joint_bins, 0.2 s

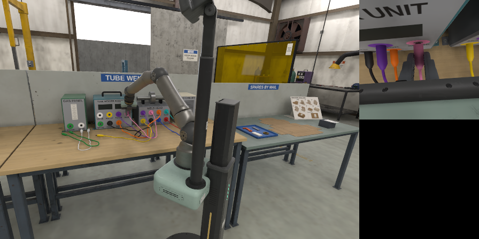R joints 19 41 3 76 -20 36 32, 713 -251 122, 39 -30 -87, -60 -80 0, 16. Torso joints 519. Base. Camera -348 832 530, 46 -84 -28, -87 -49 5

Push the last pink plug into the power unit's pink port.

128 128 127 128 128 127 128 0 128 128 128 128
